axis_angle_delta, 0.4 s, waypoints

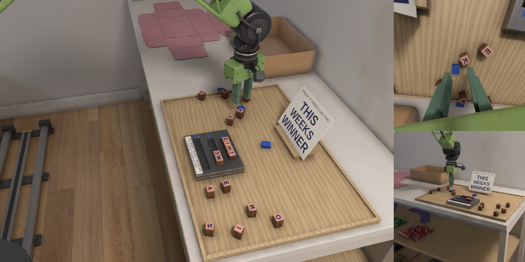R 995 146 53, -1 0 -100, -90 -44 1, 30. Camera 725 -653 651, 13 75 -65, 98 -17 -1

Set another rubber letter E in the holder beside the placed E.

position: 3.5 5.8 -0.6; rotation: 0.09 -0.06 0.99 6.9
